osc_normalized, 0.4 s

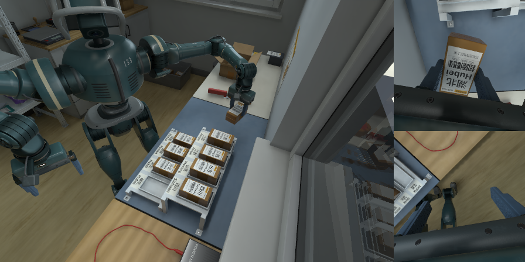R 376 -298 1070, 0 0 -100, 0 -100 0, 110. L 393 448 1005, 0 1 -100, -98 -22 -1, 55. Base. Camera 850 -178 1617, -53 45 -72, 60 80 5

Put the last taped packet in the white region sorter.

[0.000, 0.000, 0.000, 0.000, 0.000, 0.000, -1.00, 0.039, -0.572, 0.079, 0.007, 0.000, -0.425, 0.07, 0.000, 0.000, 0.000]
